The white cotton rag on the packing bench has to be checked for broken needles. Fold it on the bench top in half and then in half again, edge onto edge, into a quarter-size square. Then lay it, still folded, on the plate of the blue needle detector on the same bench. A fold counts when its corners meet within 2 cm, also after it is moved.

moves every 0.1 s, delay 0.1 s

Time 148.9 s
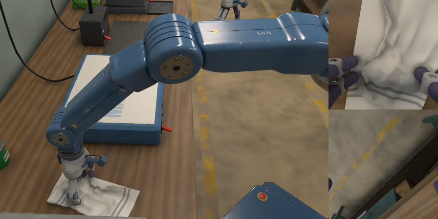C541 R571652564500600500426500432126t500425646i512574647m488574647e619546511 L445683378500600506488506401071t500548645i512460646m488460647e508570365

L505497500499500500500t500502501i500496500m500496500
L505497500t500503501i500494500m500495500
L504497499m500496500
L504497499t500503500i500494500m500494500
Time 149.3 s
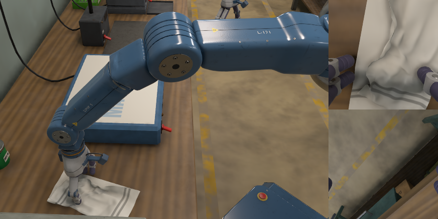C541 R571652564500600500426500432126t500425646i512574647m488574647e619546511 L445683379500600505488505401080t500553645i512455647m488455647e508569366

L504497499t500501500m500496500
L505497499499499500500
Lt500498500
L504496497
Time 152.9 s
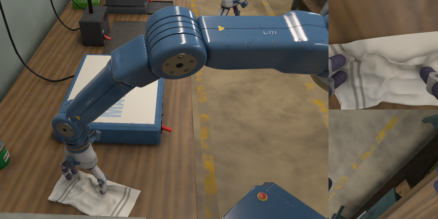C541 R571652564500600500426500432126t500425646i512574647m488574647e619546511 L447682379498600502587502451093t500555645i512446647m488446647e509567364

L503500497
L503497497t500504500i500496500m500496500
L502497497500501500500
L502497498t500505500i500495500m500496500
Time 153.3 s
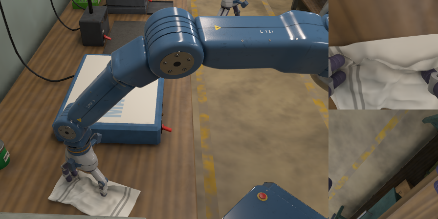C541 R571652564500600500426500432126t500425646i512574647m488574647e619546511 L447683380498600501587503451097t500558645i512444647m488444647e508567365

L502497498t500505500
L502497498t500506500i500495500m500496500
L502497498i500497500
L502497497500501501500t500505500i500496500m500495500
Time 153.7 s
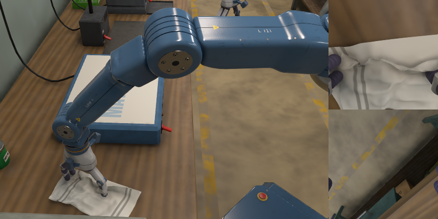C541 R571652564500600500426500432126t500425646i512574647m488574647e619546511 L446683380498600501587502450107t500564645i512439647m488440647e508568366

L502497497
L502497498t500504500i500496500m500495500
L502497498499500500500t500503500
L502497498t500505499i500496500m500496500
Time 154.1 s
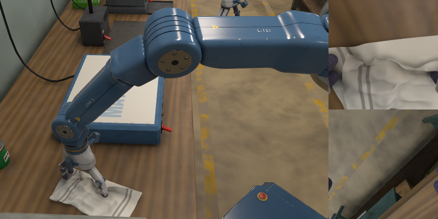C541 R571652564500600500426500432126t500425646i512574647m488574647e619546511 L445683381498600501586502449117t500569645i512435647m488435647e508568367

L502496498
L502496498500500501500t500504500i500496500m500497500
L502496498t500501501m500498500
L502496497500500500500t500501501i500496500m500496500
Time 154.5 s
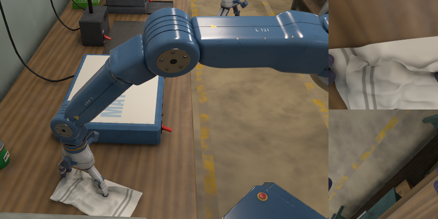C541 R570652564500600500426500432126t500425646i512574647m488574647e619546511 L444683382498600501586502449126t500575644i512430647m488430647e508569369

L502496497t500499501
L502497498
L502497498
L503495497t500498501
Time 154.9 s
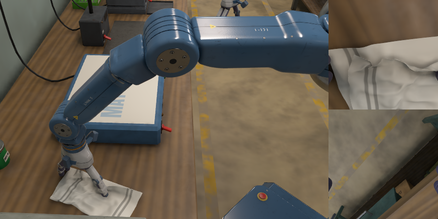C541 R570652564500600500426500432126t500425646i512574647m488574647e619546511 L444683382498600501586502448126t500576645i512427646m488426647e507570370

L503491496
L504486496t500498501
L504478496
L505474496t500495500i500506500m500506500
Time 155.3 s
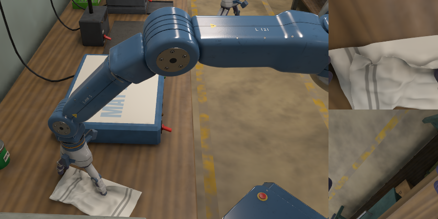C541 R570652564500600500426500432126t500425646i512574647m488574647e619546511 L444681382498600501586502448126t500574646i512427647m488426647e508568369

L503477500499496500500t500489500i500512500m500512500
L500482505499492500500t500489500i500511500
L499484508499490499500t500498500i500501500m500501500
L499485509499490499500t500490502i500507502m500507502
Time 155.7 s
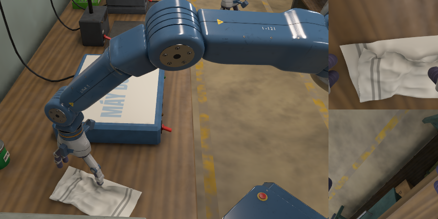C541 R571652564500600500426500432126t500425646i512574647m488574647e619546511 L443673385498600501589502454109t500563646i512438647m488438647e509563367

L502490504t500501500i500502500m500502500
Lt500499499m500503499
L504496495500499501500t500501499m500499499
Lt500487501i500509501m500508501
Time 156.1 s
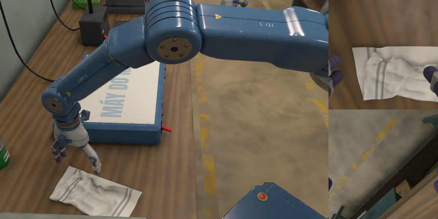C541 R570652564500600500426500432126t500425646i512574647m488574647e619546511 L442670388499600500592501460105t500562647i512440647m488440648e508562369

Lt500497500i500502500m500503500
L506498494t500498499i500503499m500503499
L512504488499503500500t500501498i500501499m500501499
L518510481500506500500i500502499m500503499
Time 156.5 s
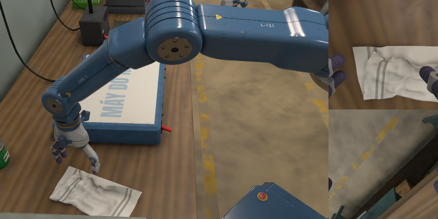C541 R570652564500600500426500432126t500425646i512574647m488574647e619546511 L442671387498600500592502460096t500557646i512444647m488444647e509562367

L522514476500507500500t500498500i500502500
L521515476500506500500t500495500i500505500m500505500
L514515484499504500500t500500501i500501500m500501500
L508514492t500493500i500506500m500506500
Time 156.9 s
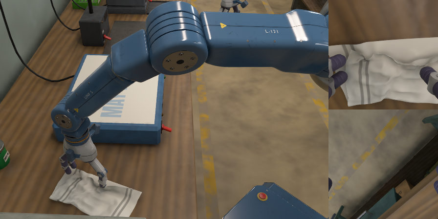C541 R571652564500600500426500432126t500425646i512574647m488574647e619546511 L448677380498600501588502452091t500555646i512447647m488447646e510564361

L505510497t500501500i500498500m500499500
L504505498t500503499i500496500m500496500
L503500497
L503498497t500506500i500495500m500494500
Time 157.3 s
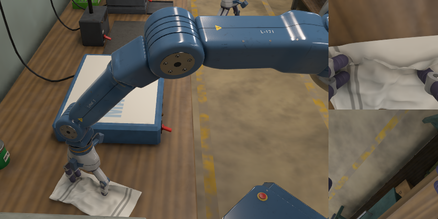C541 R570652564500600500426500432126t500425646i512574647m488574647e619546511 L449683380499600500587501450088t500553646i512448647m488448647e509567364

L502498497t500506500i500496500
L502498498t500507500i500494500m500495500
L502498498500501501500t500506500
L502498498t500507500i500494500m500495500
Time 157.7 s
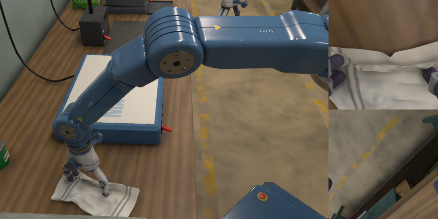C541 R571652564500600500426500432126t500425646i512574647m488574647e619546511 L448683380499600500587501451099t500559645i512443647m488443647e508567365

L502498497500500500500t500506500m500496500
L502498497500500500500t500506499i500496500m500496500
L502498498
L502498499t500505499i500496500m500495500
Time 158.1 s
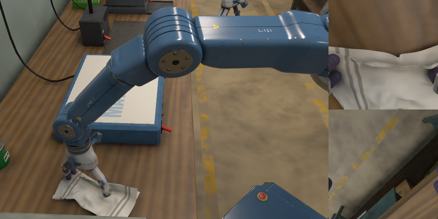C541 R571652564500600500426500432126t500425646i512574647m488574647e619546511 L447683381499600500586501449112t500567645i512437647m488438647e508568367

L502497498t500505499i500496499
L502497498t500506499i500494499m500493499
L502497498500501500500t500504500i500494499m500497500
L502497498t500503500i500495500m500497500
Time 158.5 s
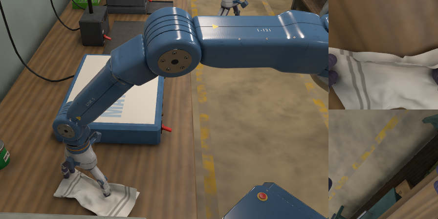C541 R571652564500600500426500432126t500425646i512574647m488574647e619546511 L446683381499600501586501449121t500571644i512434647m488433647e508568368

L502497498t500500501i500498500
L502497498499500501500t500500501i500498500m500496500
L501497498t500498502
Lt500496503m500497500
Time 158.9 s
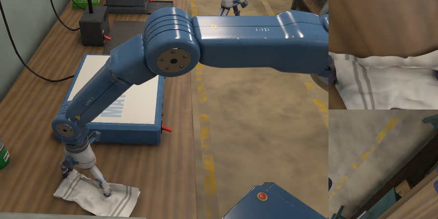C541 R571652564500600500426500432126t500425646i512574647m488574647e619546511 L446683382499600501585501448126t500575644i512429646m488430647e508569369

L502497497t500495503
L503496497t500494503m500501500
L503492497
L503486496
